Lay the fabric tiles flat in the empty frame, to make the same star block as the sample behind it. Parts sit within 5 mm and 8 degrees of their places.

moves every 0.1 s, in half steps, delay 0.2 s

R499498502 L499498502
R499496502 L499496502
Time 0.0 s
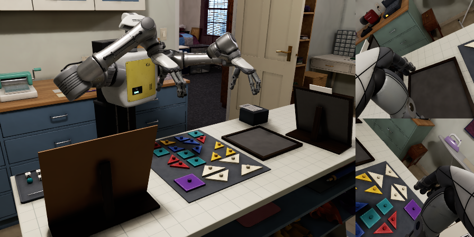C521 R490578529500600500578500437104t509490633i525612635m507613635r489613631e403563504 L573590579500600500422500563103t509510633i525388635m507387635r489387631e574568678

R499488504e503492499 L499488504e499492497
R499476504e503480499 L499476504e501480498
R499464504e503468499 L497464503e501468498
R499456504e503460499 L497456501e499460497
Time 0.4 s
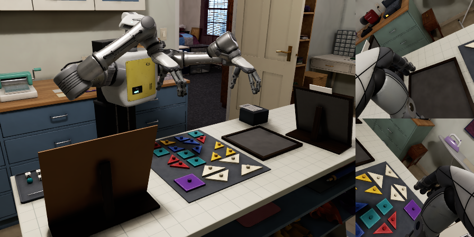C521 R490576529500600500578500437104t509490633i525612635m507613635r489613631e403563504 L573588579500600500422500563103t509510633i525388635m507387635r489387631e574567678

R499448502e504456499 L499450502e499456496
R499442502e506452500 L499442502e499450496
R499444504e504452499 L499444502e499452496
R499452504e503456499 L499452504e499456497
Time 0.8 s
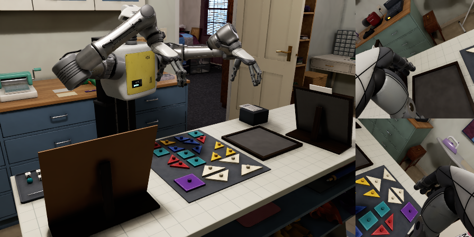C521 R490566529500600500578500437104t509490633i525612635m507613635r489613631e403554504 L573578579500600500422500563103t509510633i525388635m507387635r489387631e574558677

R499456502e503460499 L499458504e501460498
R499454502e503458499 L499454502e499458497
R499452502e504458499 L499452502e499458497
R499456502e503462499 L499456504e499462497
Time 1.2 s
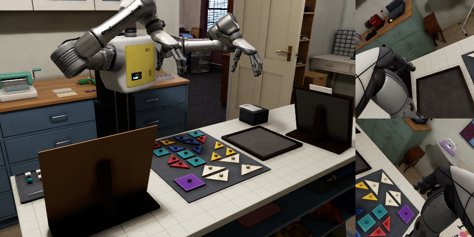C521 R490555529500600500578500437104t509490633i525612635m507613635r489613631e404543504 L573568579500600500422500563103t509510633i525388635m507387635r489387631e574547677

R499462504e503466499 L499462504e501464498
R499458504e503462499 L499458502e501462498
R499454504e503458499 L499454502e499458497
R499456502e503460499 L499456504e499460497
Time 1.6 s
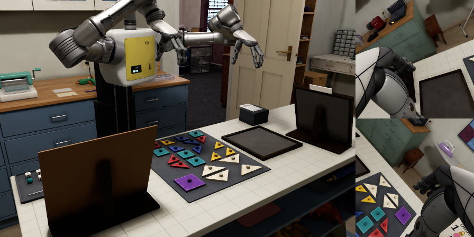C521 R490546529500600500578500437104t509490633i525612635m507613635r489613631e404534504 L573558579500600500422500563103t509510633i525388635m507387635r489387631e574538677

R499458502e503462499 L499458504e501462498
R499456504e503460499 L499456502e499460497
R499456504e503462499 L499458502e499462497
R497460503e504466499 L499460504e499464497
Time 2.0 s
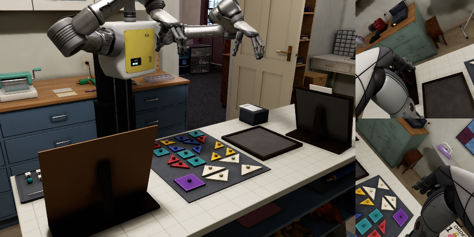C521 R490537529500600500578500437104t509490633i525612635m507613635r489613631e404525504 L573549579500600500422500563103t509510633i525388635m507387635r489387631e574529677

R499466502e503468499 L499464504e501466498
R499472502e501470498 L497472503e501470498
R499482504e501482498 L497484501e500482500
Le499496496
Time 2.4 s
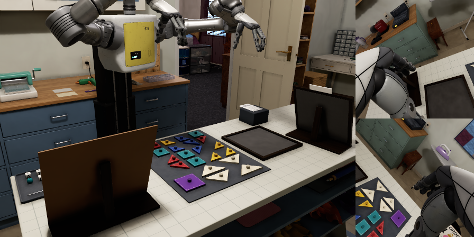C521 R490529529500600500578500437104t509490633i525612635m507613635r489613631e403516504 L573541579500600500422500563103t509510633i525388635m507387635r489387631e574520678

hold
hold
L499496504
hold
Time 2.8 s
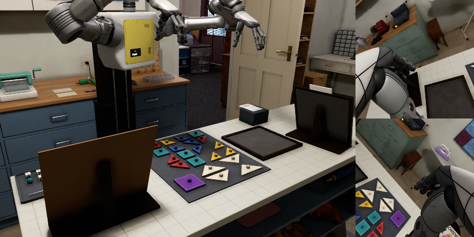C521 R490528529500600500578500437104t509490633i525612635m507613635r489613631e403513504 L573540579500600500422500563103t509510633i525388635m507387635r489387631e574518678

B500500498
B500498489
B500496475
B501493460
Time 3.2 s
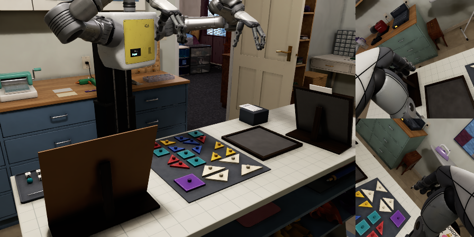C521 R489528529500600500577500437104t509490633i525612635m507613635r489613631e403513504 L572540578500600500423500564103t509510633i525388635m507387635r489387631e575518677

B501491448
B501489439
B501489432
B501488429
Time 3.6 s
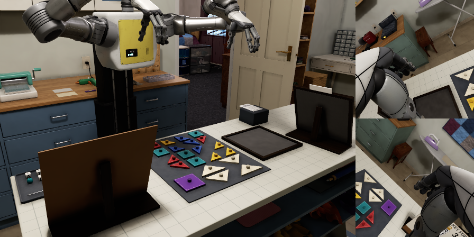C521 R470528519500600500568500427104t509490633i525612635m507613635r489613631e384513506 L559540557500600500432500573103t509510633i525388635m507387635r489387631e574518658

B500488429
B500489433
B501490440
B501491450
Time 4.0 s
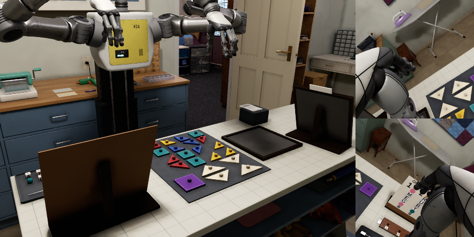C521 R435528508500600500551500414104t509490633i525612635m507613635r489613631e349513514 L530540526500600501449500586103t509510633i525388635m507387635r489387631e567518623

B500494462
B500496476
hold
hold
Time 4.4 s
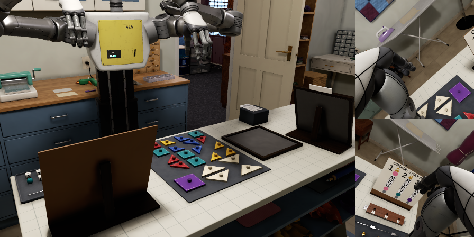C521 R412528505500600500539500408104t509490633i525612635m507613635r489613631e326513524 L508540510500600501461500592103t509510633i525388635m507387635r489387631e558518599

hold
hold
hold
hold
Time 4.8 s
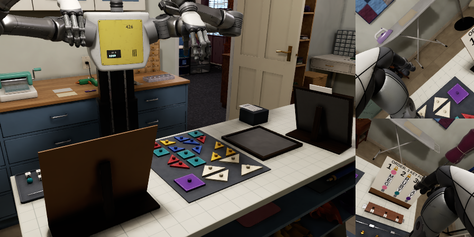C521 R412528506500600500538500408104t509490633i525612635m507613635r489613631e323513525 L508540510500600500462500592103t509510633i525388635m507387635r489387631e556518596

hold
hold
hold
hold
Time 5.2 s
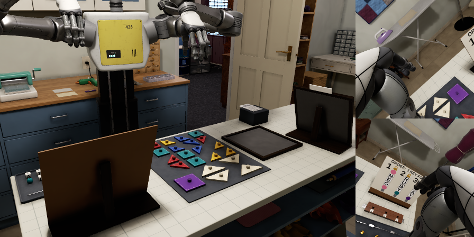C521 R411528506500600500538500408104t509490633i525612635m507613635r489613631e323513525 L507540510500600500462500592103t509510633i525388635m507387635r489387631e556518596

Lr499511501
Lr499545493
Li501500500r500563468
Lr501554444
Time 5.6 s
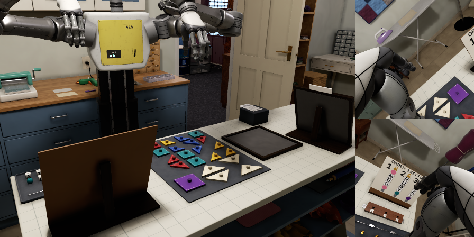C521 R412528506500600500538500408104t509490633i525612635m507613635r489613631e323513525 L508540510500600500462500592103t509510633i525388635m507387635r488394632e556518596

Lr502525449
hold
hold
L499500504t500498501i500501500r500500498
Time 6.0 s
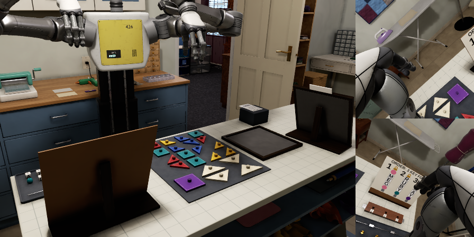C521 R411528506500600500538500408104t509490633i525612635m507613635r489613631e323513525 L508540510500600500462500592103t509510633i526388635m507387635r489457576e556518596

L495514509500502500500t501494501i500504501m500504500
L491534514500504500500t501491501i500508501m500507500
L486560520500506500500t502490500i500510500m500510500
L479584528500508500500t501493500i500511500m500511500
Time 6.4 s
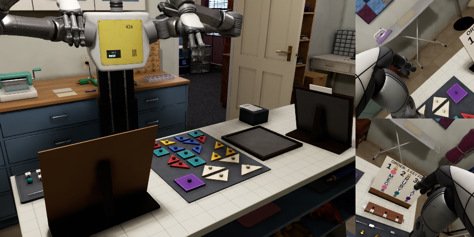C521 R411528506500600500538500408104t509490633i525612635m507613635r489613631e323513525 L507542511500600500463500593101t509507634i526390635m506389635r489457572e557518596

L472606535500512500500i500509500m500511500
L469620538500514500500t500498499i500509500m500511500
L466626541499514502500t501494500i500510500m500511500e506578524
L466626541499512502500t501491500i500510500m500511500e502578524
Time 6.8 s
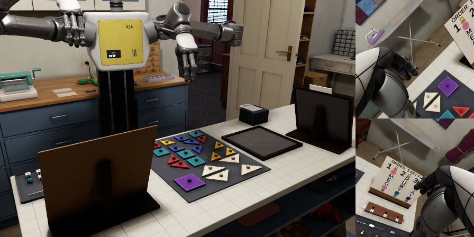C521 R411528506500600500538500408104t509490633i525612635m507613635r489613631e323513525 L502562516501600500470500595078t511498634i526404636m506403635r489457572e559530599

L466626541500512500500t502490500i500510500m500511500e496580522
L466626541500514500500t502491500i500510500m500511500
L467626539500514500500t502490500m500510500
L467624539500512500500t502490500i500506500m500505500
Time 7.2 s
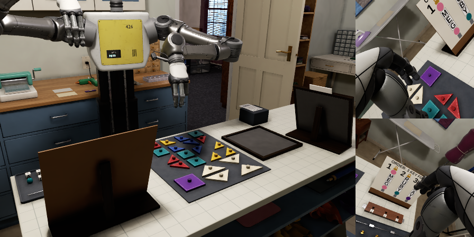C521 R411528506500600500538500408104t509490633i525612635m507613635r489613631e323513525 L494590525501600500479500598055t512488634i526416636m506417635r489457572e559547604

L467624539499512502500t502490500i500505500m500503500e483578530
L468622540499514502500t500497499i500505499m500503499r500500499e482570532
L470610536500512500500t501484496i499511497m500510497r500500497e480566531
L476590530500510500500t500499500i500500499m501500500r501500500e480554525
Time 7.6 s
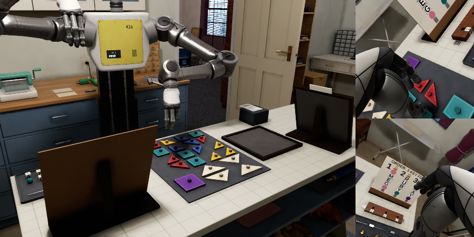C521 R411528506500600500538500408104t509490633i525612635m507613635r489613631e323514525 L487618533500600500489500599036t514477634i526424636m506424635r489457572e556565611

L484562522t500499500i500499500m500499500e487536519
L491538514499504502500t499504502i500495502m500495502r500500501
L495518507i500498501
hold
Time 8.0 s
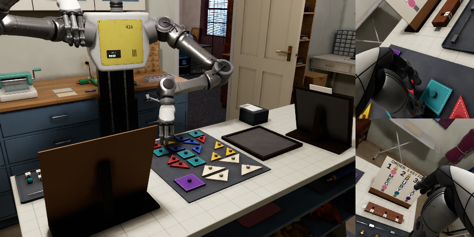C521 R411528506500600500538500408104t509490633i525612635m507613635r489613631e323514525 L482635538500600500495500600029t515473633i525427635m507427635r490457571e552577616

hold
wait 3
L501496504
hold
hold
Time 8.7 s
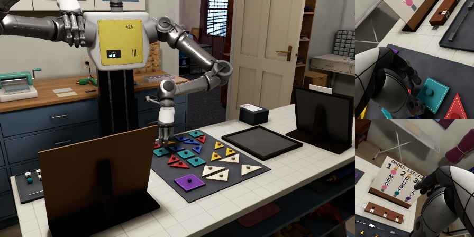C521 R411528506500600500538500408104t509490633i525612635m507613635r489613631e323513525 L482637538500600500496500600031t515473634i525426635m507426636r489457571e552578617

hold
L500500500
L496504499
L494506498
L494506498
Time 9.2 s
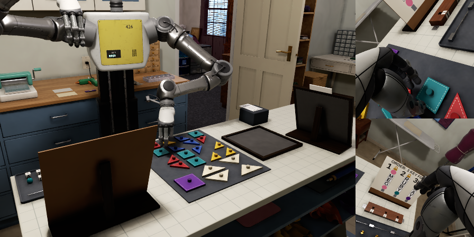C521 R411528506500600500538500408104t509490633i525612635m507613635r489613631e323513525 L482637538500600500496500600031t515473634i525426635m507426636r489457571e552578618

L494506498
L494508498
L494508498
L494506498
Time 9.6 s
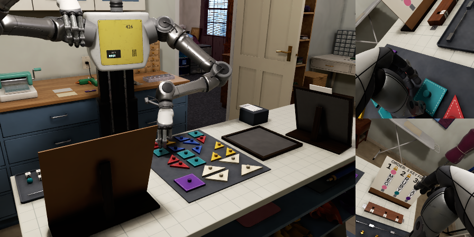C521 R411528506500600500538500408104t509490633i525612635m507613635r489613631e323513525 L480639537500600500496500600031t515473634i525426635m507426636r489457571e551579617

L494506498
L494506498
L496508499
L500510500
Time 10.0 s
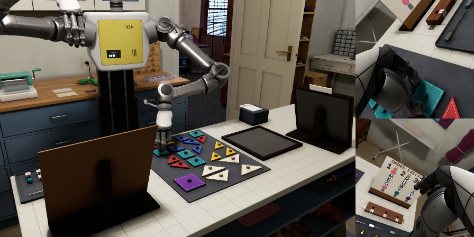C521 R411528506500600500538500408104t509490633i525612635m507613635r489613631e323513525 L479641537500600500496500600031t515473634i525426635m507426636r489457571e549581616

L501510503
L501508503
L501506503
L499508502
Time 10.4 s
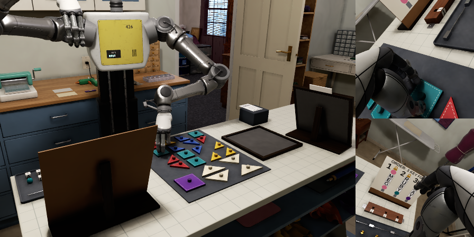C521 R411528506500600500538500408104t509490633i525612635m507613635r489613631e323513525 L479643536500600500496500600031t515473634i525426635m507426636r489457571e548582616

L499508502
L501508503
L501508503
L501498503
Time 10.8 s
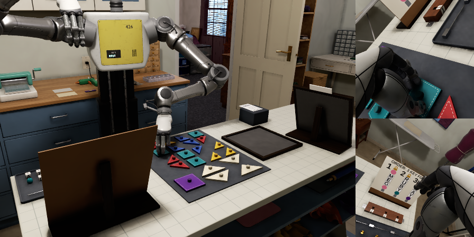C521 R411528506500600500538500408104t509490633i525612635m507613635r489613631e323513525 L479645536500600500496500600031t515473634i525426635m507426635r489457571e548583616

hold
hold
hold
hold
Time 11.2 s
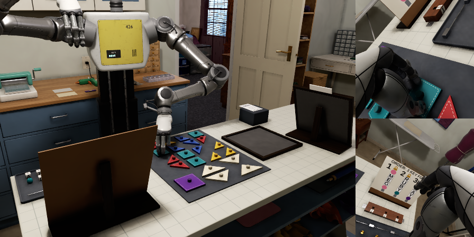C521 R411528506500600500538500408104t509490633i525612635m507613635r489613631e323514525 L479645536500600500496500600031t515473634i525426635m507426635r489457571e548583617

hold
L499498504t500499500m500501500
Lt501495500i500504500m500505500
Li500505500
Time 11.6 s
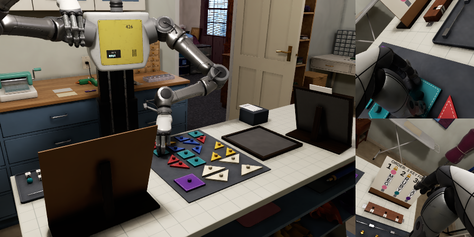C521 R411528506500600500538500408104t509490633i525612635m507613635r489613631e323513525 L479645536500600500496500600031t515473634i525426635m507426636r489457571e548583617

L501498503t501495500i500505500m500505500
Lt501496500i500505500m500505500
Lt501496500i500505500m500505500
Lt501496500i500505500m500506500
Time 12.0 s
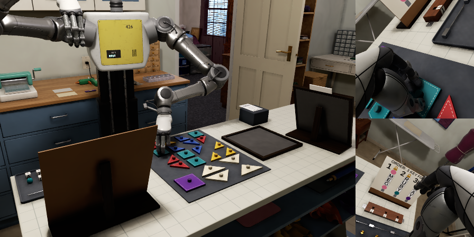C521 R411528506500600500538500408104t509490633i525612635m507613635r489613631e323513525 L479645536500600500496500600020t516468634i525431635m507431636r489457571e548584617

Lt501496500i500505500m500506500
Lt501496500i500505500m500506500
Lt501496500i500505500m500506500
L499500502t500501500i500501500m500506500
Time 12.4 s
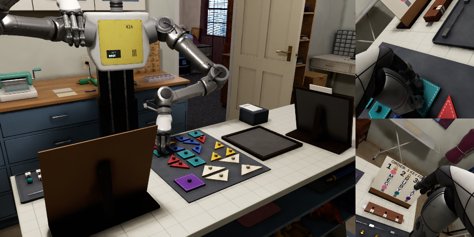C521 R411528506500600500538500408104t509490633i525612635m507613635r489613631e323513525 L479645536500600500496500600010t516463634i526436636m507438636r489457571e548584617

Lt500497499i499503499m500501499
Lt501492497i499504498m500502498r500500498
Lt501489497i499505498r500500497
L501500503t501491498r500500497
L501498503t501492498r500500497
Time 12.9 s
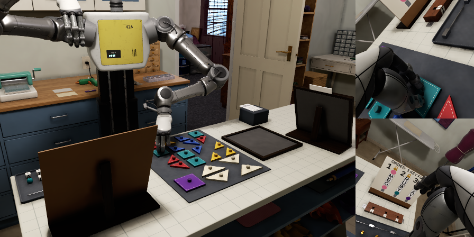C521 R411528506500600500538500408104t509490633i525612635m507613635r489613631e323513525 L479645536500600500496500600007t516463634i525438636m507442635r489456571e547584617

L501486503t501492498m500503499r500500497
L503472503t501492498r500500497
L512464507501494498500t501491497r500499497
L527462514501486498500t501491497m500503498r500499497
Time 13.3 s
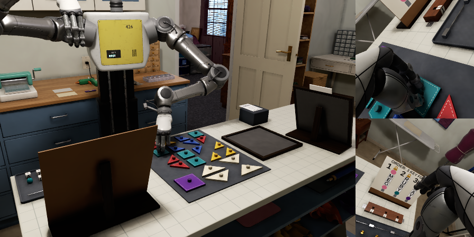C521 R411528506500600500538500408104t509490633i525612635m507613635r489613631e323513525 L479644536500600500496500600006t516462634i526438636m507442635r489456567e548583617

L549468522500474500500t501491497r500499497
L569476532500464500500e526490539
L587486541500456500500t501491498r500499498e527490548
L597494542500450500500e526494556
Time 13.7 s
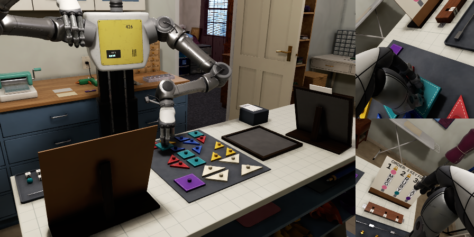C521 R411528506500600500538500408104t509490633i525612635m507613635r489613631e323513525 L485637539500600500485500599005t517462634i526438636m507442635r489455563e551581620

L601498543501448498500e522498557
L601500545501448498500e520496556
L602500546501448498500e519492554
L602500546501448498500e516490549
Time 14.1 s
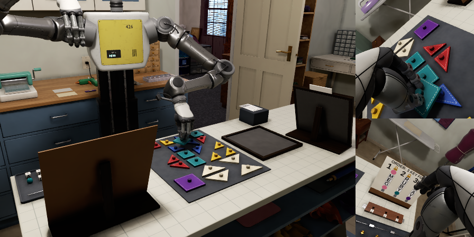C521 R412528506500600500538500408104t509490633i525612635m507613635r489613631e323513525 L505635547499600500452500588005t517462634i526438636m507442635r489454561e557579632

L601500545501448498500t501492497i499506498r500499499e515488546
L601500543501448498500e513488541
L603500544501448498500e512488538
L603500544501446498500e510488536
